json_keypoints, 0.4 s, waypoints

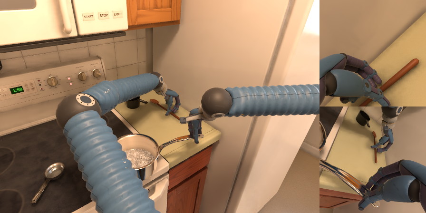R 582 272 122, 0 -3 -100, 96 29 -1, 20, tips 14 27 145, 23 62 142, 6 63 142, -10 61 137. L 909 398 14, 2 -1 -100, -73 68 -2, 33, tips 15 -15 144, 24 -63 142, 6 -63 142, -9 -32 70. Camera -33 323 631, 84 12 -53, 15 -99 1
{"right": {"points": [581.5, 275.3, 241.9, 562.6, 266.0, 122.0, 601.1, 277.9, 121.8], "thumb": [14.4, 27.1, 144.6], "index": [22.5, 61.9, 142.0], "middle": [5.8, 63.1, 142.0], "ring": [-10.3, 61.1, 137.4]}, "left": {"points": [907.4, 400.0, 134.4, 890.1, 416.1, 13.8, 928.6, 380.3, 15.0], "thumb": [15.1, -15.1, 144.3], "index": [23.7, -62.7, 142.2], "middle": [6.1, -62.7, 142.2], "ring": [-8.8, -31.7, 69.7]}}

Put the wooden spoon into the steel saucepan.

{"right": {"points": [581.0, 274.9, 242.5, 569.3, 267.9, 122.6, 593.8, 275.4, 122.5], "thumb": [15.7, 42.6, 144.6], "index": [21.4, 52.0, 138.6], "middle": [5.7, 58.4, 140.3], "ring": [-10.2, 58.6, 136.5]}, "left": {"points": [909.3, 381.2, 145.4, 885.0, 403.2, 27.5, 920.2, 370.5, 24.0], "thumb": [15.1, -19.6, 144.3], "index": [23.6, -63.2, 142.2], "middle": [6.1, -63.3, 142.2], "ring": [-8.8, -31.7, 69.8]}}
